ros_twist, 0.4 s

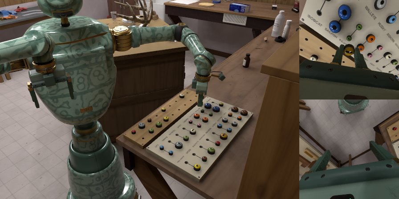R 324 -126 236, 0 0 -100, 0 100 0, 110. L 380 492 60, -1 -1 -100, 77 -64 0, 29. Base. Camera 1139 -138 699, -76 36 -54, 45 89 -3

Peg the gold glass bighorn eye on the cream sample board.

right_twist: {linear: {x: 0.000, y: 0.000, z: 0.000}, angular: {x: 0.00, y: 0.00, z: 0.00}}
right_gripper: {position: 0.110}
left_twist: {linear: {x: 0.214, y: -0.052, z: 0.002}, angular: {x: 0.00, y: 0.00, z: -0.55}}
left_gripper: {position: 0.000}
cmd_vel: {linear: {x: 0.000, y: 0.000}, angular: {z: 0.000}}
